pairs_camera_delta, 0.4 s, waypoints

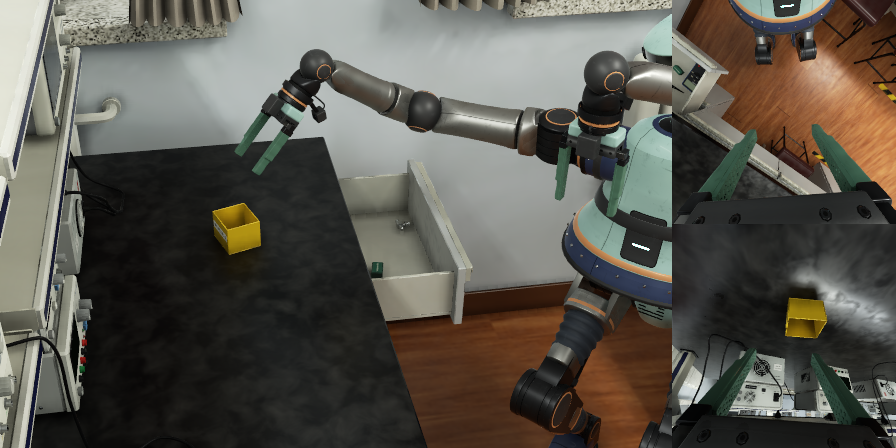R -173 -131 1950, -59 79 13, 46 47 -75, 80. L 414 -39 1605, 0 84 54, 81 32 -49, 80. Camera 1306, 0 -84 -54

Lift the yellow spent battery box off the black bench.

R: position x=-12 y=+40 z=+11 rotation rx=+0.0 ry=+0.4 rz=+0.3 grip=-44 | L: position x=+0 y=+0 z=+0
